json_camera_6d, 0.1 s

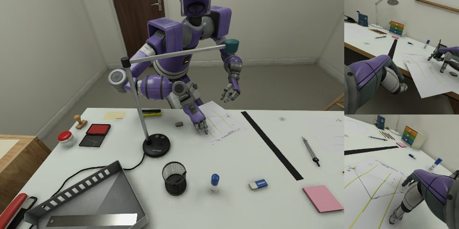R 142 59 808, 24 68 70, 47 55 -69, 64, tips 15 -10 124, 16 95 126, 7 43 74, -10 40 66. L 311 -90 951, -62 76 19, -47 -55 69, 5, tips 15 -32 124, 16 -61 125, 6 -44 74, -10 -40 66. Camera 602, -8 -75 -66
{"right": {"position": [0.142, 0.059, 0.808], "rotation": [0.851, -0.491, 0.187, 0.468, 0.547, -0.694], "gripper": 0.064, "thumb": [0.015, -0.010, 0.124], "index": [0.016, 0.095, 0.126], "middle": [0.007, 0.043, 0.074], "ring": [-0.010, 0.040, 0.066]}, "left": {"position": [0.311, -0.090, 0.951], "rotation": [-0.631, -0.337, -0.699, -0.470, -0.551, 0.690], "gripper": 0.005, "thumb": [0.015, -0.032, 0.124], "index": [0.016, -0.061, 0.125], "middle": [0.006, -0.044, 0.074], "ring": [-0.010, -0.040, 0.066]}}

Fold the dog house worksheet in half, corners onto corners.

{"right": {"position": [0.141, 0.061, 0.811], "rotation": [0.852, -0.489, 0.187, 0.470, 0.556, -0.686], "gripper": 0.062, "thumb": [0.015, -0.009, 0.123], "index": [0.016, 0.092, 0.127], "middle": [0.007, 0.043, 0.073], "ring": [-0.010, 0.040, 0.065]}, "left": {"position": [0.311, -0.090, 0.950], "rotation": [-0.631, -0.337, -0.699, -0.470, -0.551, 0.690], "gripper": 0.005, "thumb": [0.015, -0.032, 0.124], "index": [0.016, -0.061, 0.125], "middle": [0.006, -0.043, 0.074], "ring": [-0.010, -0.040, 0.066]}}
